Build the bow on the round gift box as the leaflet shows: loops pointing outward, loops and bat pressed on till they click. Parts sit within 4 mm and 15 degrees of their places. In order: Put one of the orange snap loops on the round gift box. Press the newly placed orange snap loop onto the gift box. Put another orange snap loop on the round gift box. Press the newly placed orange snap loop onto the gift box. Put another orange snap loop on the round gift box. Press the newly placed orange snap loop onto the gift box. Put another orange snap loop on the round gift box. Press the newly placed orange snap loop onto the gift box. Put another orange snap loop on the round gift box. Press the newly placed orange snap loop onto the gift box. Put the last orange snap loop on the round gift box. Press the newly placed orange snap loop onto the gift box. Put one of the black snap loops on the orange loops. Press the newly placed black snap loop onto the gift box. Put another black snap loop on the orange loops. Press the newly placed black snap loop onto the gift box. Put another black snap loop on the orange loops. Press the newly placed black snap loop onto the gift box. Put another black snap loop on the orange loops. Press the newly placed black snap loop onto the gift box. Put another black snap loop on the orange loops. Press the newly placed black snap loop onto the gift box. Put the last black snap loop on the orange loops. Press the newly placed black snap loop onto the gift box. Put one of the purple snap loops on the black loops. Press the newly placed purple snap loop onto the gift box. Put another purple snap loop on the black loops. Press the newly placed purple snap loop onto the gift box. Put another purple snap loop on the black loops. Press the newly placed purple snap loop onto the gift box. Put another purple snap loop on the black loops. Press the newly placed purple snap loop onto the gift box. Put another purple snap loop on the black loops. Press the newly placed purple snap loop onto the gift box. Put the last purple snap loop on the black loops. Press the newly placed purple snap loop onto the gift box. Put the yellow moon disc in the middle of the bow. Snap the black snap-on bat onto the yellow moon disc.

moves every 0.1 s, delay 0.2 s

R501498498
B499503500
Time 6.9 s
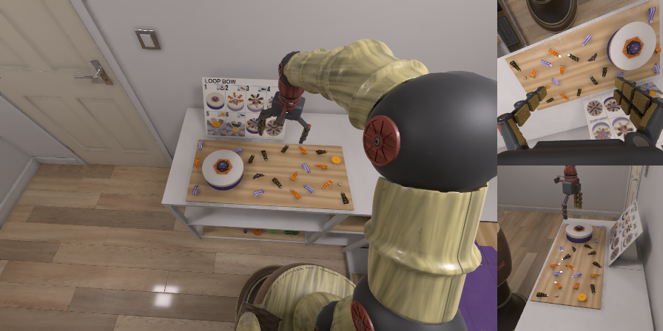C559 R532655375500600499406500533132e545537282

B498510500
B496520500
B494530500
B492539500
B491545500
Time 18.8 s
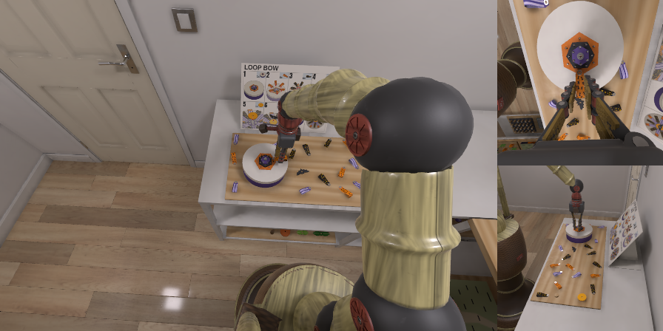C559 R534682369500600500506500600017e545543289

hold
hold
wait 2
R502499499
hold
hold
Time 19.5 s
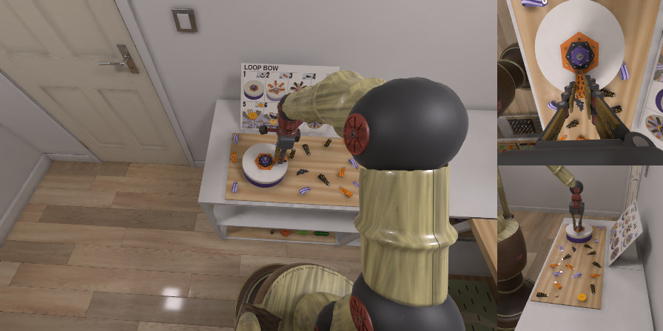C559 R534683369500600500506500600017e545544290

hold
R501503499
R501509500
R501511500
R501509500500499500510
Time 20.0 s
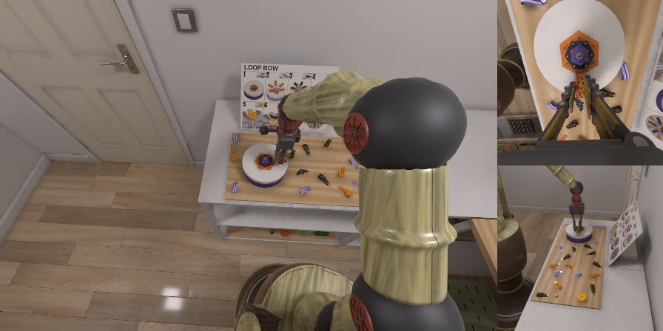C559 R535685370500600500506500600017e545545292

R501504499500499500508
hold
hold
R500496499
R499488498500500494500
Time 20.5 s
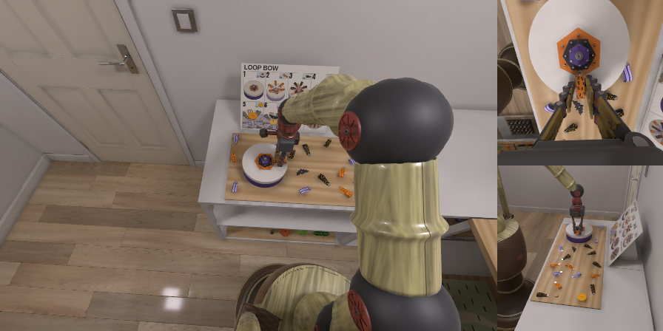C559 R535688370500600500505500600027e545547293

R497479497500500487475
R495479498500500482500
R495486498499500481500
R496495500499501480500
R497501501499501480500
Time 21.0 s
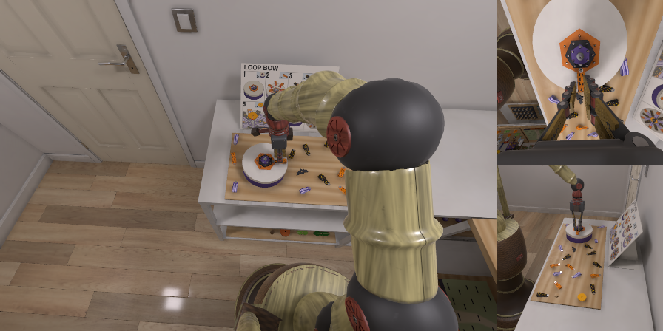C559 R533681370521598499505500600006e538546292

R497505499499500484500
R498506499500500488500
hold
hold
R501498498500500500500
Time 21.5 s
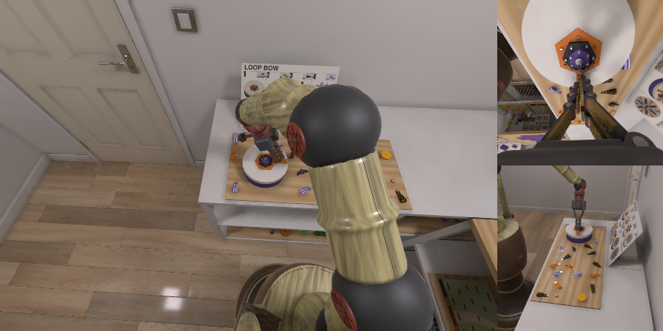C559 R532683370545590498505500600000e530551296

hold
hold
R500502499
R501506498
R501506498
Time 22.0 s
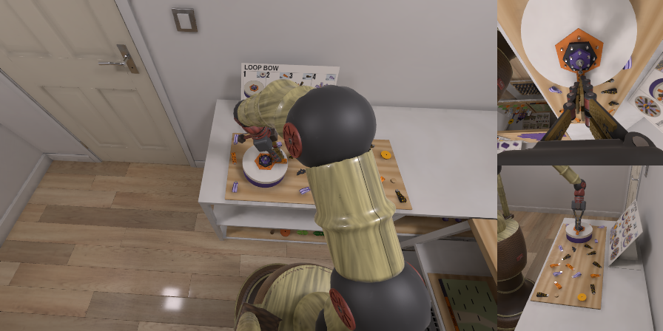C559 R532684370545589498505500600000e529552297

R501504498
R501507496
R502512495
R502512495
hold
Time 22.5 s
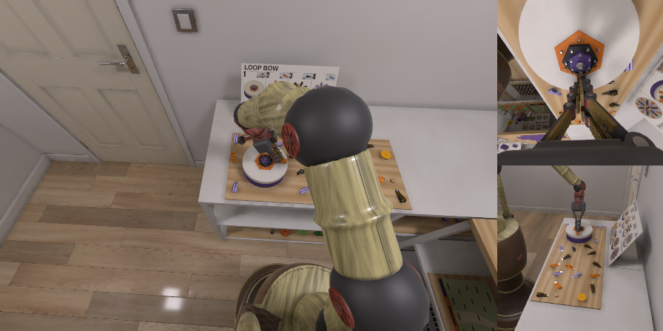C559 R532686370545589499505499600000e528553298

hold
R501504497498500499532
R501495499
R502480498
R506465497501500501500
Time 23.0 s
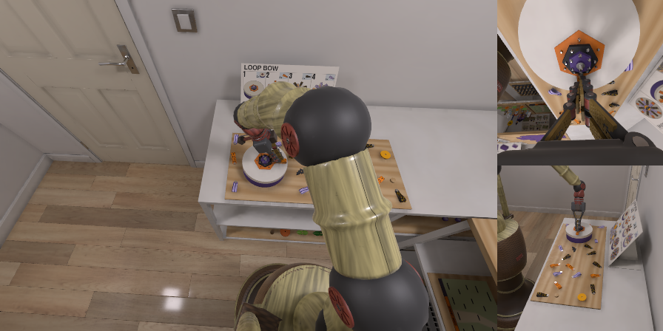C559 R532686370545589498505500600000e528553298

R516460491503504503500
R528467486504509505500
R539481484505512507500
R546494483506513508500
R548504481505514508500
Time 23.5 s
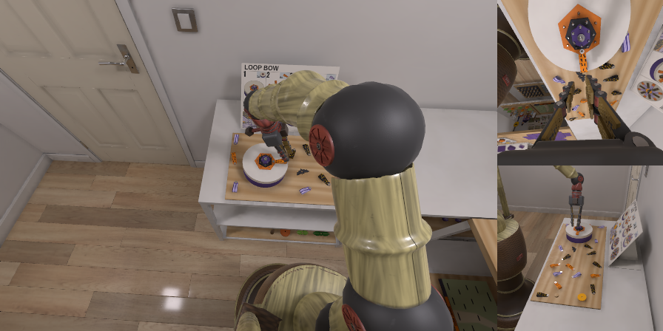C559 R540671367541591498513496599028e535545289

R548509481505514508500
R547513481505514508500
R547514481505514507500
R546516480504514507500
R546517481503514508500
